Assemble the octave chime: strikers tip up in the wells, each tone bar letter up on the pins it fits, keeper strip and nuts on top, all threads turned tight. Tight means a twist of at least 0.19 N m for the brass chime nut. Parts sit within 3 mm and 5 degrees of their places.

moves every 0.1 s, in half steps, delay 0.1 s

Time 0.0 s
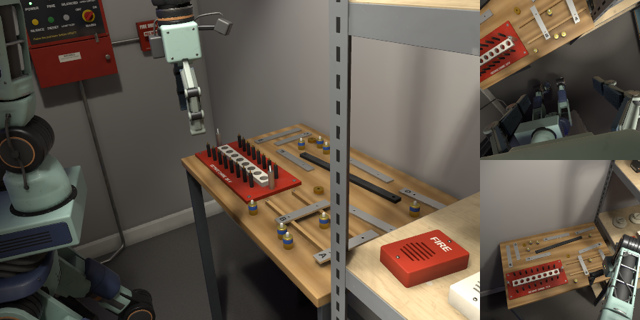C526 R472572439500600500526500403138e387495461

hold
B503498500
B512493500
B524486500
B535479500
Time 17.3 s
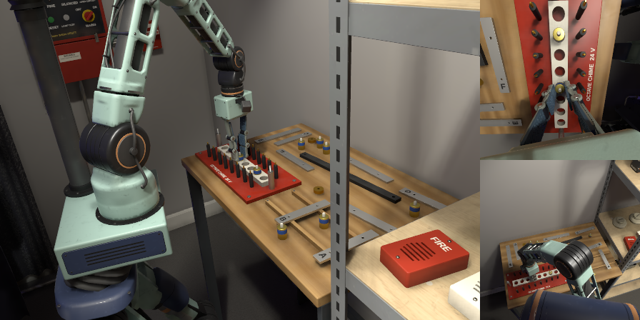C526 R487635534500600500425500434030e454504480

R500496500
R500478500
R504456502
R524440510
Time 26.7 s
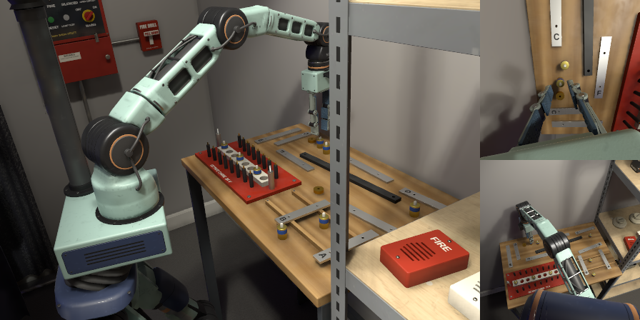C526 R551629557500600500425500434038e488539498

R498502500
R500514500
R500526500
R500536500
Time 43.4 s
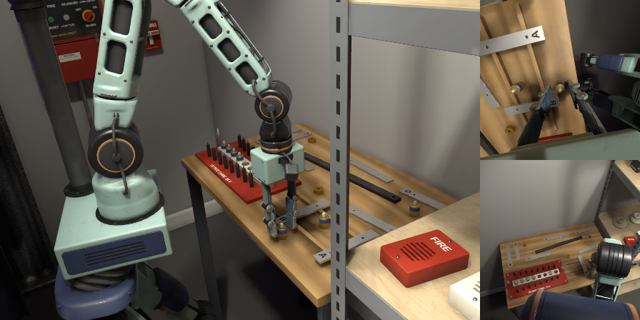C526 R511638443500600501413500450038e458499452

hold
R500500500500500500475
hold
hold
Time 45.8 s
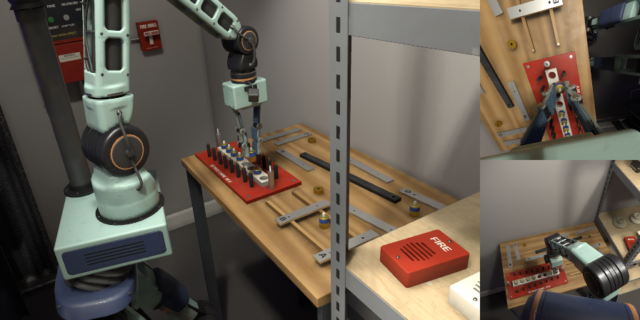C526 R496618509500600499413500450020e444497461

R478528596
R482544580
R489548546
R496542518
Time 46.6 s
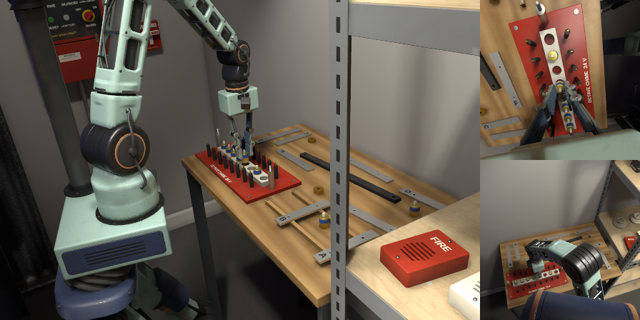C526 R491630526500600500413500450020e451501474

R500502500
R500506500
R500508500
R500510500
R500512500
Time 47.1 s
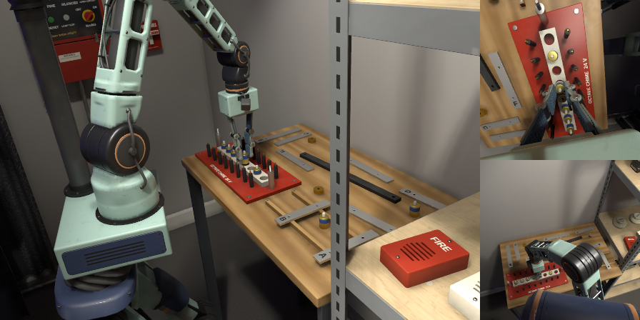C526 R491631526500600500413500450020e452502475

R500514500
hold
R500502500
hold
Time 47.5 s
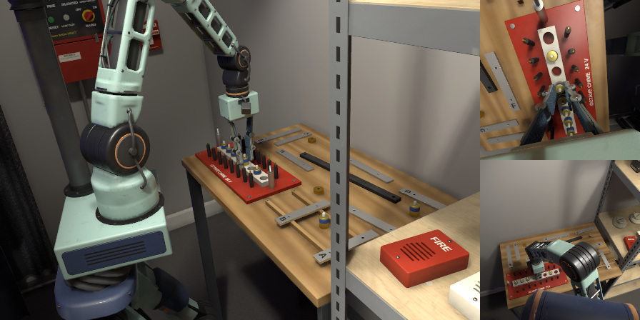C526 R491633526500600500413500450020e453502475

hold
R500508500
R500514500500500500510
R500512500500500500509
hold
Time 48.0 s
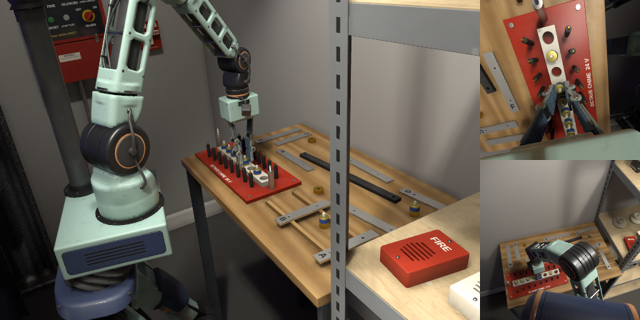C526 R491635526500600500413500450026e454503477

hold
R500496500
R500476500
R502452496
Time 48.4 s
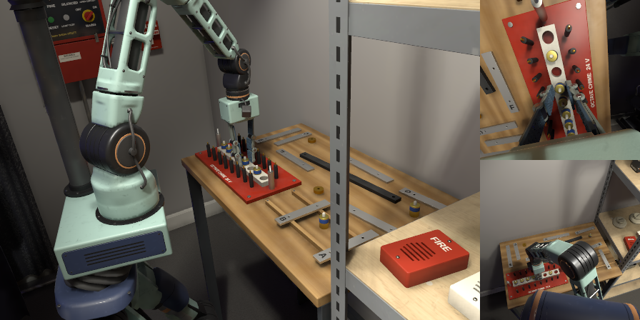C526 R491635526500600500413500450030e453503476

R512430478
R525420459
R539438433
R550466415500500502508
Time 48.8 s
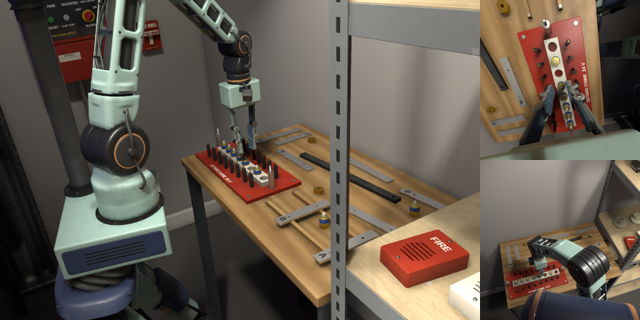C526 R495619520500600501413501450030e446498465

R554488405
R554496403498500500500
R554500403
R556500403
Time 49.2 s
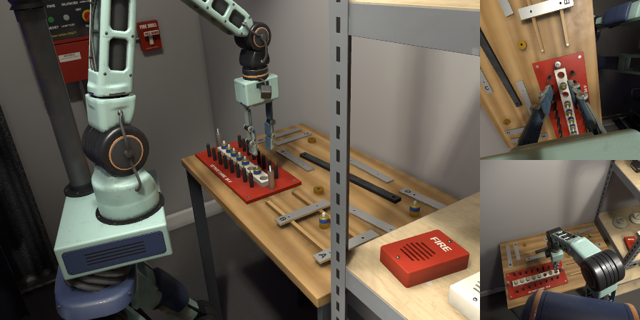C526 R507616499499600501413500450038e446497459

R556502403
R554500405
R554500405
R556500403
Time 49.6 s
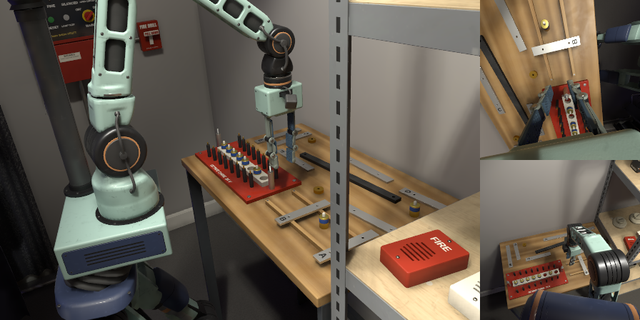C526 R519617478499600501413500450038e451497456

R556504403
R554512405
R548532415
R539550433
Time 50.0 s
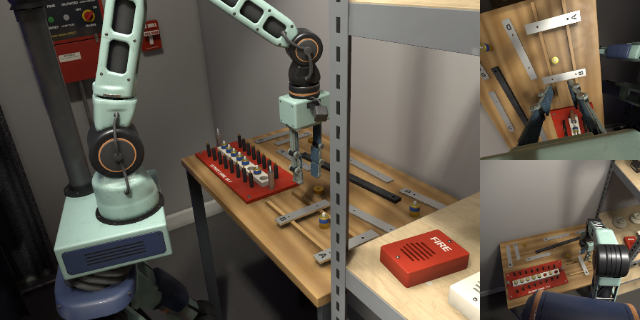C526 R531618458499600501413500450038e460500454

R525554459
R512542482
R502524498
hold
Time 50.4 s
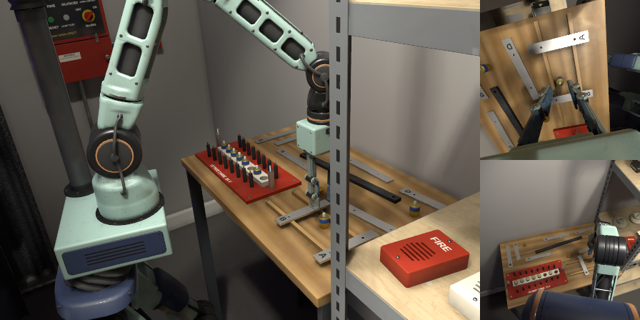C526 R536629450499600501413500450038e468503454

hold
hold
R500514500
R498528500
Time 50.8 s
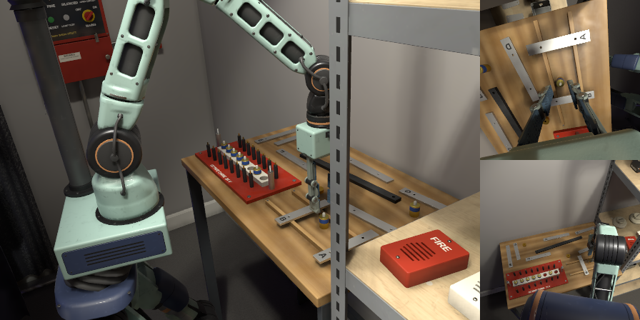C526 R536629450500600500413500450038e468504454

R498534500
R500532498
R500526500
R500518500
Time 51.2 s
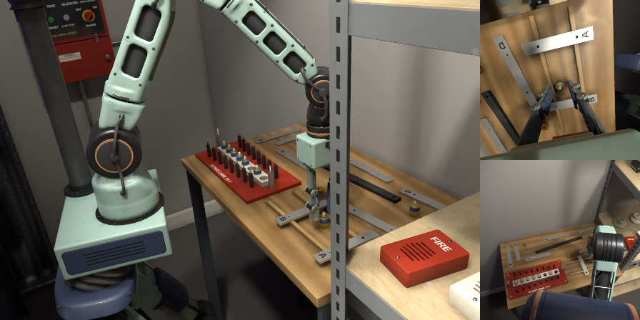C526 R536635450500600500413500451038e472505455

R500508500
hold
hold
R500500502500500500475
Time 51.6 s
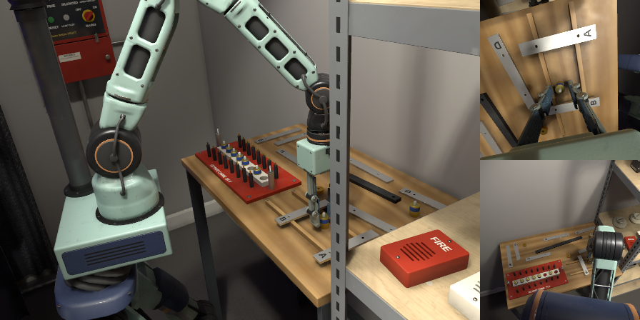C526 R536638450500600500413500450038e473506455

hold
hold
hold
hold
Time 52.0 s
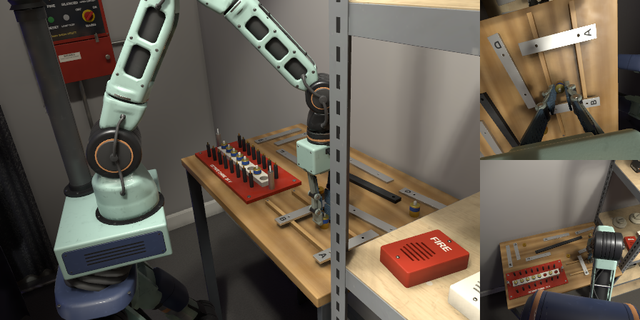C526 R536638450500600500413500450021e473506455

hold
R500496500
R500476500
R500448500
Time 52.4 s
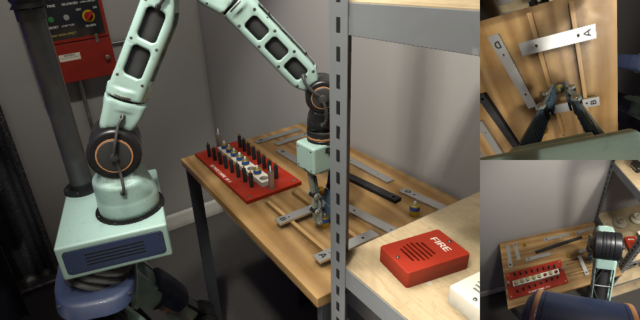C526 R536636450500600500413500450020e472506455

R496418504500500500490
R492402514
R475414541
R461438569
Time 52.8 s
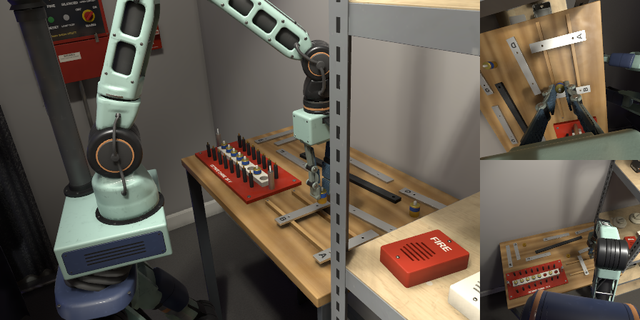C526 R533617454500600501413501450020e459500454

R450466589
R444488595
R444498597
R444500597
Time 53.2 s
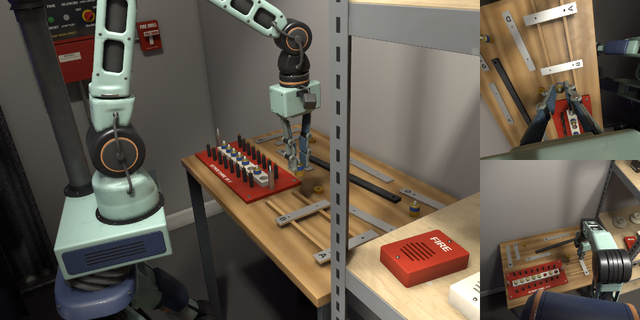C526 R523613471500600500413500450020e450497455

R444500597
R444500597
R444500597
R444502599
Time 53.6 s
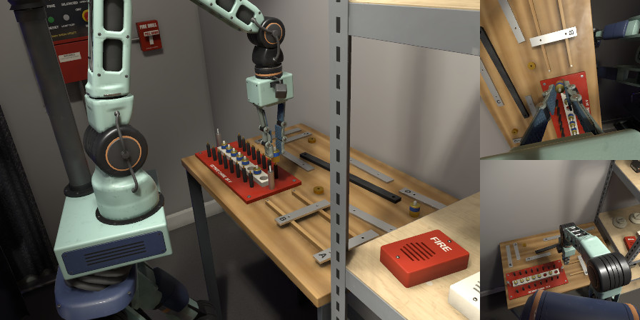C526 R511613492500600500413500451020e445496456

R444510597
R446522593
R456548575
R471568553
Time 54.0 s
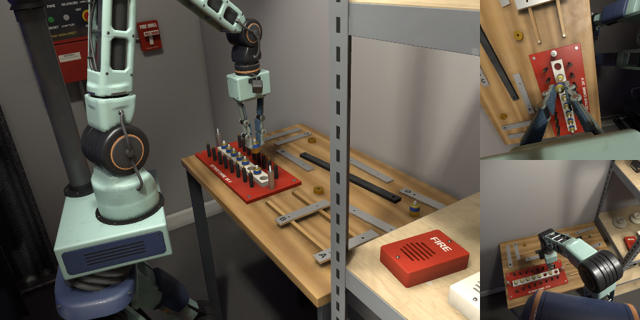C526 R498618514500600499413500450020e447498464

R485568528
R496548508
R500526500
hold
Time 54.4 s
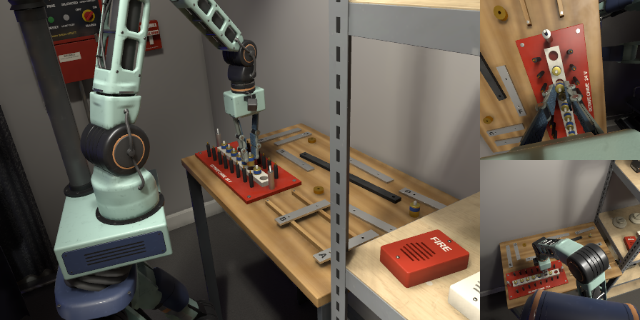C526 R496629518500600500413500450020e451500470

hold
R500498498
hold
hold
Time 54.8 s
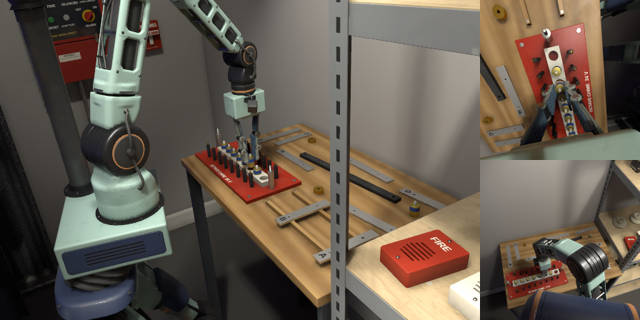C526 R496629518500600500413500450020e451500470

R500504500
R500508500
R498510500
R498510500
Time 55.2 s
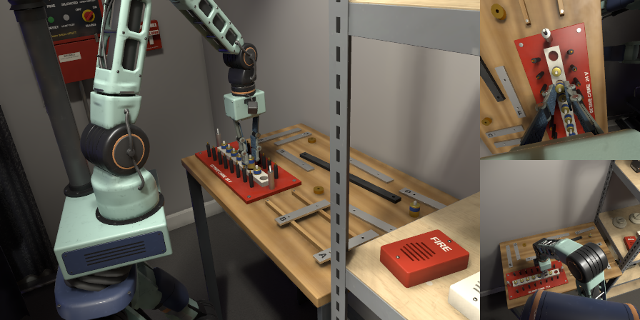C526 R496631518500600500413500451020e452501471

R500512500
R500512500
R500508500
hold
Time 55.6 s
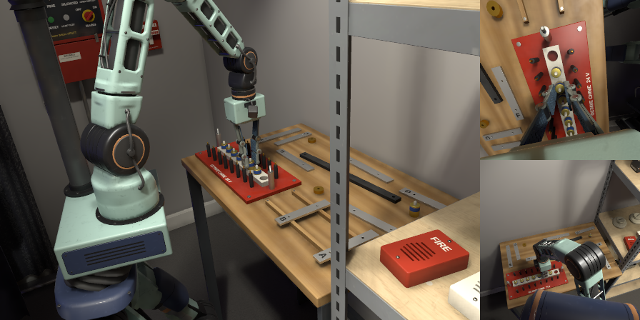C526 R495633518500600500413500450020e453501472

R500500500
hold
R500502500
R500508500
R500514500500498500510
R500510500500498500509
